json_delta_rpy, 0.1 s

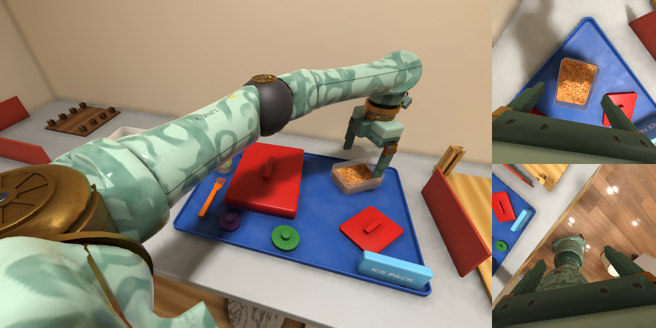R 383 -152 293, 0 0 -100, 0 -100 0, 110. L 667 252 83, 0 -1 -100, -38 -92 1, 107. Base. Head 52 40. Camera 145 66 460, 48 60 -64, 78 -62 0

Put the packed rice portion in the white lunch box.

{}
